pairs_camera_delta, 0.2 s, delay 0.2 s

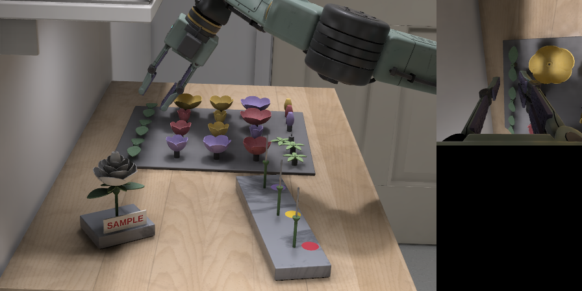R -114 -100 1361, -55 77 32, 83 52 18, 36. Base. Camera 1327, 3 -93 -37

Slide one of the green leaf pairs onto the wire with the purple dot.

position x=-7 y=+10 z=+6 rotation rx=+0.0 ry=+2.1 rz=-4.0 | base forward=+0 left=+0 turn_left=+0.0
